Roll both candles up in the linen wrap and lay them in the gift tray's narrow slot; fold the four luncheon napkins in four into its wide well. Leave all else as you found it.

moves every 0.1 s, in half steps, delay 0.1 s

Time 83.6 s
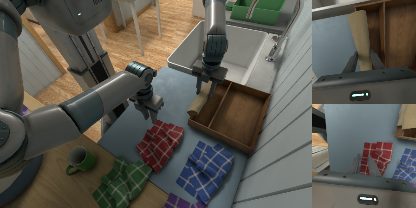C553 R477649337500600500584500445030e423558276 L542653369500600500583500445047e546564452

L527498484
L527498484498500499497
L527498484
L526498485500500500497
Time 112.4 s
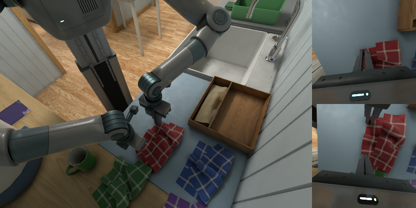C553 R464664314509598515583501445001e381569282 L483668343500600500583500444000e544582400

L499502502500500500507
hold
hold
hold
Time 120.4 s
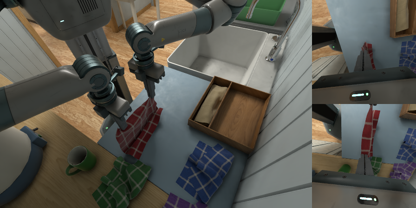C553 R454626320500600500583500444001e382544275 L479629357500600500583500444002e552565399

R488444508 L487444510
R488444508 L487446510
R488446508 L488444508
R488446508 L488444508
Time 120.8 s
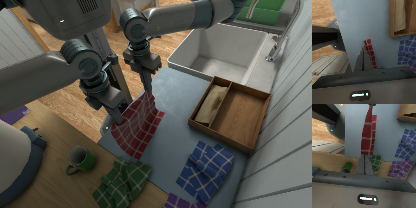C553 R452617321500600500583500444001e381539275 L477620359500600500583500444002e552560395

R488446508 L489446509
R489444509e495458496 L491446508
R489444509e497460497 L491446508e502460483
R491448508 L489448506
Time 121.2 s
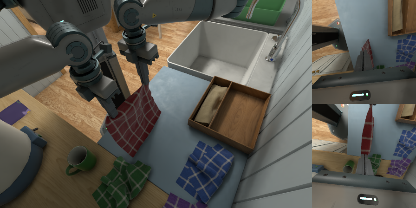C553 R450608322500600500583500444001e380532274 L476611360500600500583500444002e552554392

R492464506 L492462506
R495480503
hold
hold
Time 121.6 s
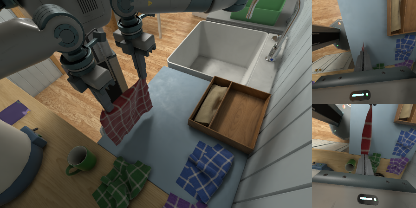C553 R449602322500600500583500444001e380529274 L475606360500600500583500444002e552551390

hold
hold
L499498502
hold
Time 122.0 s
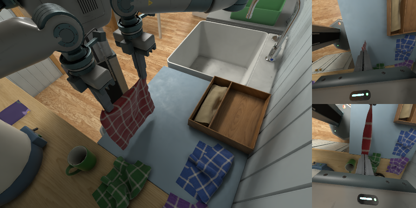C553 R449602322500600500583500444001e380529274 L475606360500600500583500444002e552550390

hold
hold
hold
hold
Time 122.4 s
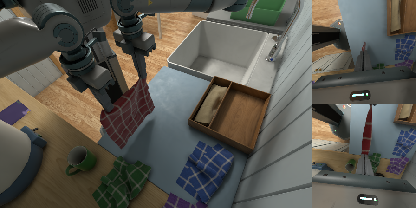C553 R449602322500600500583500444001e380529274 L475605360500600500583500444002e552550390

hold
hold
hold
hold
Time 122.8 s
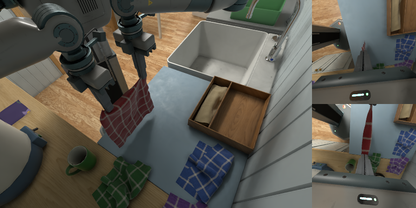C553 R449602322500600500583500444001e380529274 L475605360500600500583500444002e552550390

hold
hold
hold
hold
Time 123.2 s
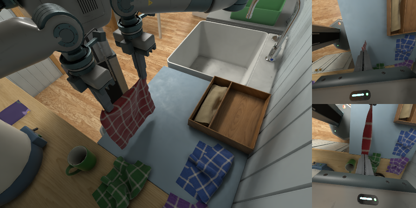C553 R449602322500600500583500444001e380529274 L475605360500600500583500444002e552550390

hold
hold
hold
hold
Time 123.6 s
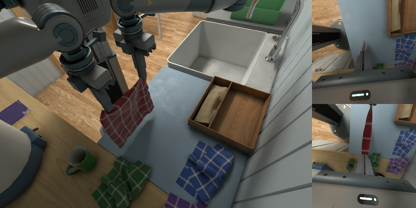C553 R449602322500600500583500444001e380529274 L475605360500600500583500444002e552550390

hold
hold
hold
hold
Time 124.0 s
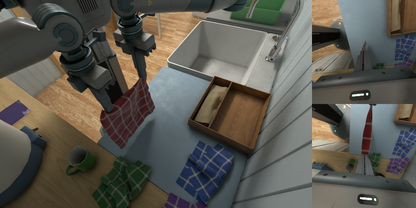C553 R449602322500600500583500444001e380529274 L475605360500600500583500444002e552550390

hold
hold
hold
hold
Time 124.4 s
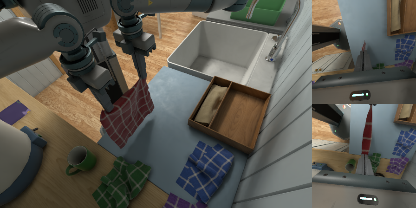C553 R449602322500600500583500444001e380529274 L475605360500600500583500444002e552550390

R499508502 L499508502
R499518502 L499518502
R499526502 L499526502
R500528503 L499528502
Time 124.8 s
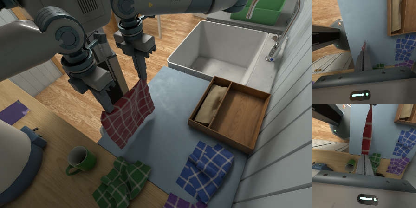C553 R449604322500600500583500444001e380531274 L475608360500600500583500444002e552552391

R502528501 L502528501
R506528500 L506526500
R511528494 L511526494
R516528490 L516528490
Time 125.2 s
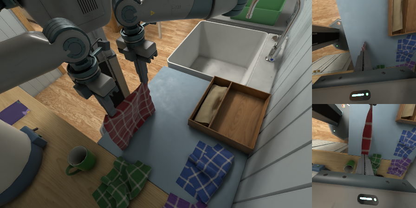C553 R450609322500600500583500444001e380534274 L475612360500600500583500444002e552555392

R523530486 L523532486
R530534481498500499500 L530534481
R535536478 L535536478
R541538474 L541538474
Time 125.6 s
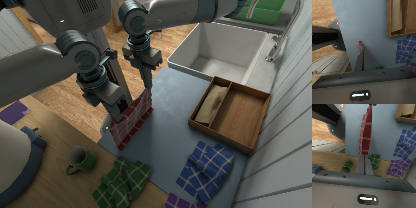C553 R455615319500600500583500444001e383538275 L480619356500600500583500444002e554558397

R541538474 L541540474
R539540476 L541540474
R537540476 L539540476
R535540478 L538540477
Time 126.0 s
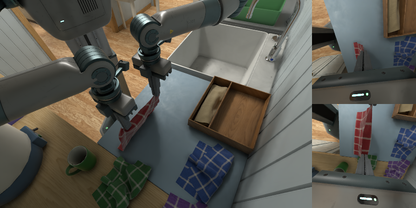C553 R462622314500600500583500444001e387543276 L488626352500600500583500444002e555560401

R535540478 L537540476
R532540478 L537540476
R534540476 L537540476
R532542478e528518511 L537542476
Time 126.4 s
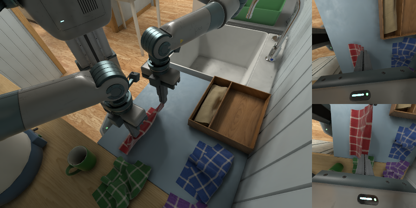C553 R468629310500600500583500444001e391547278 L494633347500600500583500444002e556563405

R534542479 L537542476
R531542479 L537542476
R530542481 L535542478
R527540481 L534540479
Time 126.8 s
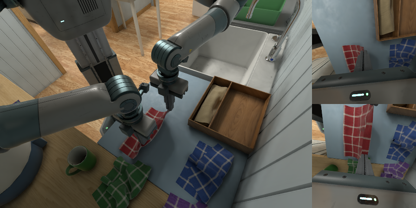C553 R474637306500600500583500444001e395550280 L500640343500600500583500444002e556565406

R519528487 L523528486
hold
hold
L499498502
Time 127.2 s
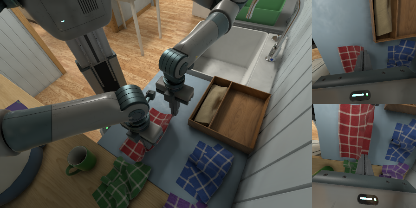C553 R477641304500600500583500444001e397552281 L504644341500600500583500444002e556566407

hold
hold
R482478511 L482478511
R465458522 L465456522
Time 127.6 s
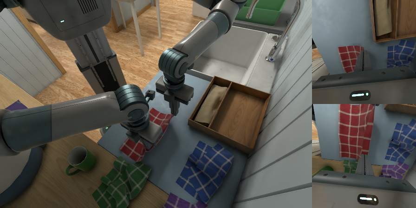C553 R476640305500600500583500444001e397552280 L503644341500600500583500444002e556566407

R450440531 L451440529
R446436535 L447436534
R445438537 L449440535
R450440536 L452440535e500478482
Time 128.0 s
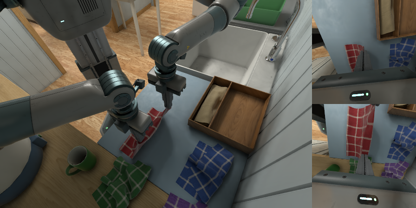C553 R468630310501600499583499444001e390547278 L495634347501600499583499444002e556563405

R452442538 L453442533e500476479
R453444536 L454442535e498476477
R453442536 L455442537e496480478
R453442539 L455440540e496478478
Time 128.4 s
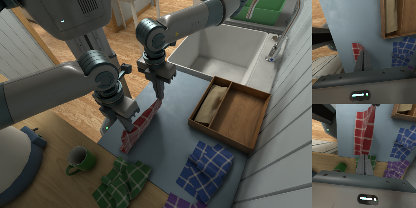C553 R460621316501600499583499444001e386541276 L488624352500600499583499444002e556559402

R455440543 L455440543e495474475
R456438544 L456440544e495474475
R460442547 L458442546
R462446544 L464448545
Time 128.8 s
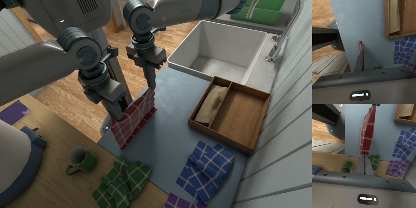C553 R453610323501600499583499444001e383535275 L480614359500600499583499444002e555555398

R466458542 L468458541
R471468536 L470470538
R475482532 L475482532
R479492527 L479490527
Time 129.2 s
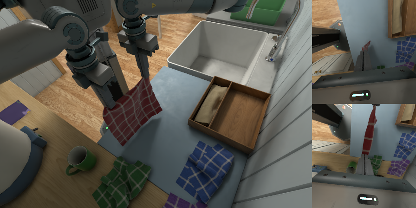C553 R448605329501600500583499444001e383532275 L475608366500600500583500444002e554553394

R482498524 L482496524e495496490
R483498523 L483498523e498486490
R485500521 L484500518e501478490
R487498518 L487500515502500501500e501476493
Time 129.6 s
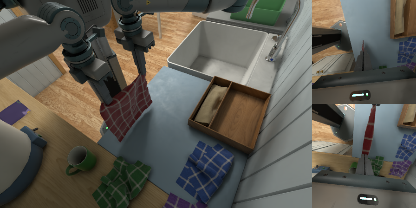C553 R445604333501600500583499444001e384532275 L473608369500600500583499444002e553551392

R491498516
R494498513 L495498506
hold
hold
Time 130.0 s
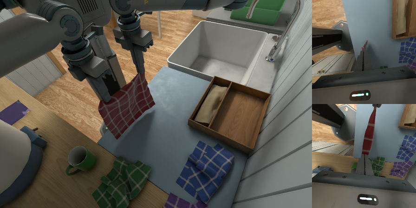C553 R444604335501600500583499444001e385533275 L472608370500600501583500444002e553549391

hold
hold
hold
hold
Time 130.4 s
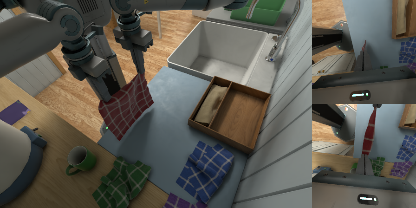C553 R444604335500600500583499444001e385533275 L472608370500600501583500444002e553549391

hold
hold
hold
R510508495 L511508494
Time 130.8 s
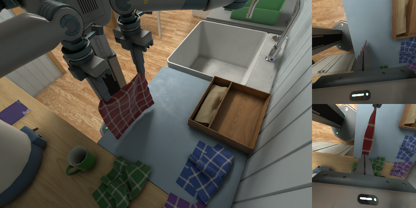C553 R444604335500600500583499444001e385533275 L472608370500600500583500444002e553549391

R523516486 L523516486
R537520476 L538520477
R546518471e513508503 L546518471
R552516468e517506504 L553516466
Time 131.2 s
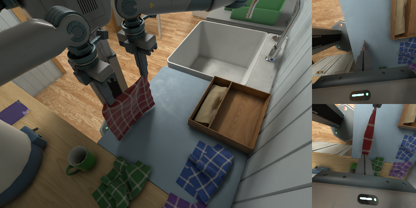C553 R449607331500600500583500444001e386535275 L477611367500600501583501444002e556550396

R554514465e523502507 L554514465
R553514466 L553516466
R550514467 L552516468
R543518471 L543518471
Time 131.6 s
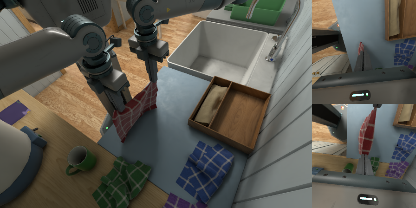C553 R459610325500600500583500444001e390535276 L486614360499600501583501444002e559550403

R538522475 L538522475
R531528479 L532526478
R526528483 L527528484
R518520489 L516522490
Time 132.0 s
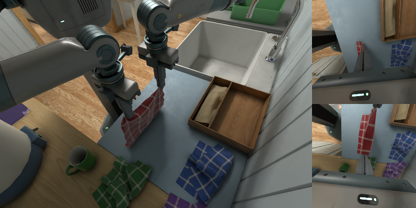C553 R465615321500600500583500444001e393538277 L493618356500600501583501444002e560551407

hold
R500502500
hold
hold
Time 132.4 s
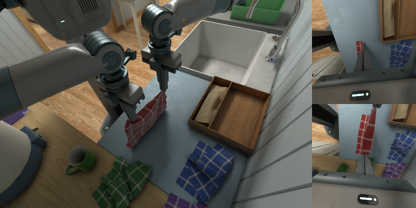C553 R466616320500600500583499444001e393539277 L494620356500600500583500444002e561552407

hold
hold
R510514495 L510514495
R519530487 L518530489
R527544484 L526544485
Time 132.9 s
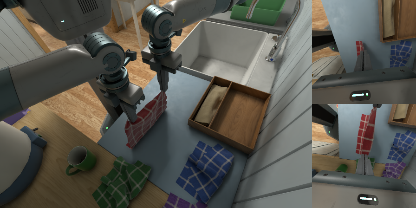C553 R467618320500600500583500444001e394540278 L495622355500600501583501444002e561553408

R530548481 L530546484498498499500
R530548481 L530546484
R528548479 L530546484
R527546481 L527548484
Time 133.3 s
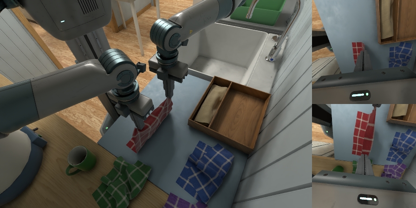C553 R473627316500600500583500444001e397545279 L500630352500600500583500445002e561557411

R528546482500500500500 L527548484
R530546481 L528546482
R530548481 L528546482
R530548481 L528546482
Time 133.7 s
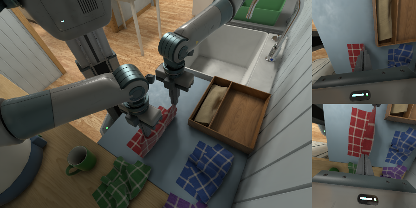C553 R478635313500600500583501444001e401550282 L505639349500600500583500445002e560560412

R527546481 L527544484e496510499
R517530486 L518532489e497506497
R508514494
L501502498
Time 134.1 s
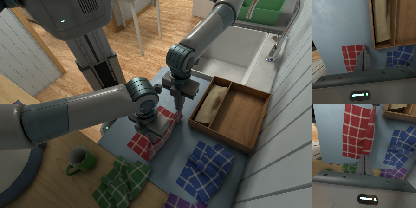C553 R482641310500600500583500444001e403554283 L509645346500600500583500445002e560562413

hold
hold
hold
hold
R474504517 L482502511
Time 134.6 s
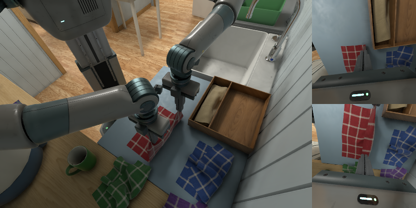C553 R482641310500600500583500444001e403554283 L509645346500600500583500445002e560562413

R451510532 L469508521
R434516543 L457512529
R434518543 L455514530
R440522538 L460518529
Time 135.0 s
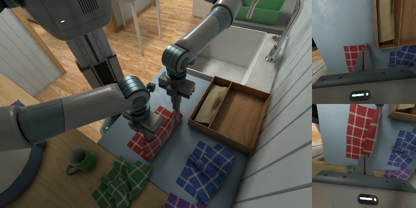C553 R473644316500600500583500444001e398556282 L504647350500600500583500445002e559564413

R450526533 L461522527
R455530530 L465524525
R461530527 L466526524
R465534525e487518502 L468530522
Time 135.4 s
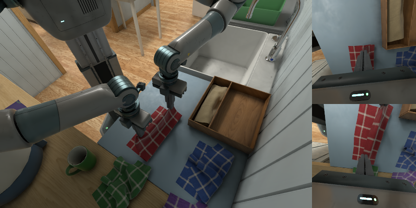C553 R466649321500600500583500444001e394559281 L498651354500600500583500445002e557568413

R468538522 L470532519
R470540519 L474534517
R476542516 L478536516
R481540513 L485536511
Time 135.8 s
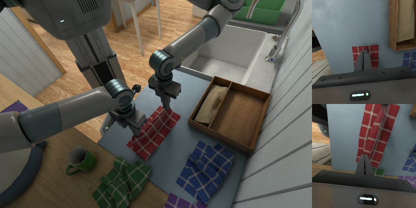C553 R461655324500600500583500444001e391563282 L494657357500600500583500445002e555573413

R485540511 L487534510
R488536508 L491532508
R488536508 L492528506
R489530506 L492526506
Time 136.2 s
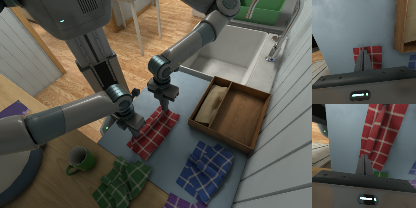C553 R459662326500600500583500444001e390568284 L492663359500600500584500445002e554576414

R492524506 L490520505
R493518505 L493516505
R495514503 L493512505
R495508503
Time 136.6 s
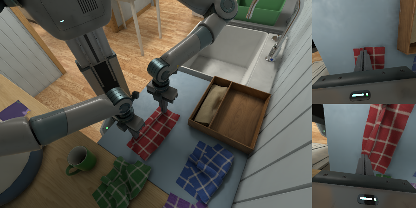C553 R458666326500600500583500444001e390570284 L491666359500600500583500445002e553578414

R496504502
hold
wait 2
L499502502
R499500502 L499504502500500500510
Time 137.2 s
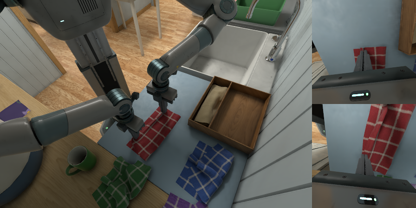C553 R457667327500600500583500444001e390571285 L491667359500600500583500445002e553579414

L499504502500500500505
L496502502500500500503
L495500503
L492498503500500500505
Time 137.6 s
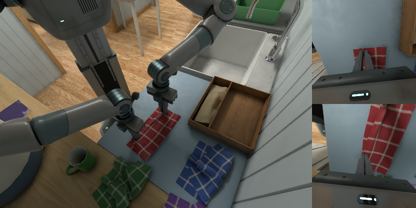C553 R457667327500600500583500444001e390571285 L491667359500600500583500445009e552579414

L492498506
L489498506500500500505
L491500508
L491500508500500500505
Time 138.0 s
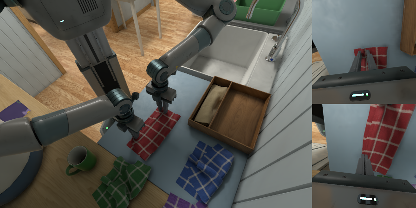C553 R457667327500600500583500444001e390571285 L490667360500600500583500445019e552580414

L491498508
L492498506500500500505
L493498505
L495500503
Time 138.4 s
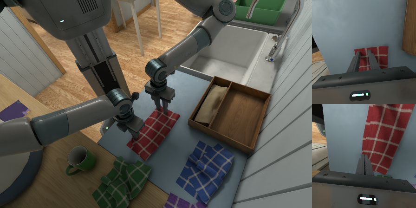C553 R457667327500600500583500444001e390571285 L489667361500600500583500445029e552580414

hold
hold
L497498503
hold
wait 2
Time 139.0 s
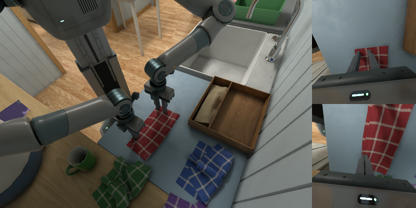C553 R457667327500600500583500444001e390571285 L488667361500600500583500445029e552581414

R499498502500500500510
hold
hold
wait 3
R498482496 L497486500
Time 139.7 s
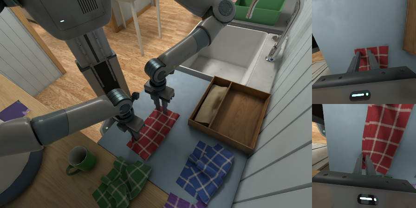C553 R458667327500600500583500444011e390571285 L488667361500600500583500445029e552581414

R497464492 L497474500
R498450487 L498462499
R496446489 L500458500e509476489
R496446489 L499458502e510474488
